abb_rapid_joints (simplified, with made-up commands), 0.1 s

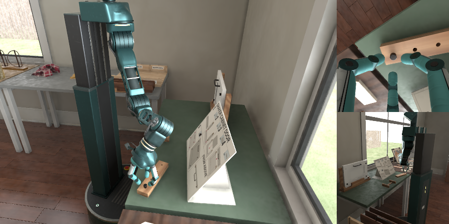R joints 44 39 66 -41 -104 -97, 389 -397 68, 0 0 -100, 74 68 0, 35, tips 0 -26 152, 22 13 152, -22 13 153. Torso joints 656. Base. Camera 688 -969 712, -30 83 -47, 94 35 2
MoveAbsJ [44.0,38.6,66.2,-41.3,-103.6,-97.0], v10, fine, tool0;
g_MoveTo 34.9;
Set_thumb [0.0,-25.7,152.2];
Set_index [22.2,12.8,152.3];
Set_middle [-22.4,12.9,152.6];
Set_torso [656.4];
Set_base [0.0,0.0,0.0];

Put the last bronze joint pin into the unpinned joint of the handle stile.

MoveAbsJ [44.0,38.3,64.3,-40.9,-101.9,-95.5], v80, fine, tool0;
g_MoveTo 35.1;
Set_thumb [0.0,-25.6,152.2];
Set_index [22.7,13.1,152.1];
Set_middle [-22.5,12.5,152.6];
Set_base [0.3,0.0,0.0];
